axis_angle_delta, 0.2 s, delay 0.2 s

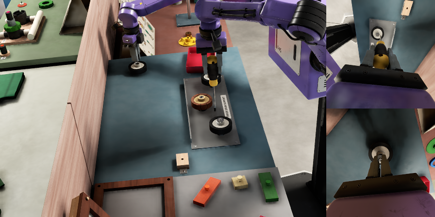R 595 -496 73, -1 0 -100, -58 -81 0, 10. L 417 56 277, 0 0 -100, 96 -28 0, 35. Base. Camera 819 1413 1123, -13 -81 -57, -97 23 -10

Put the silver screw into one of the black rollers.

right position: -0.1 0.0 -1.6; rotation: 0.22 -0.97 0.08 0.1; gripper: 0.0
left position: 0.0 0.0 0.0; gripper: 2.5
base: 0.0 0.0 0.0
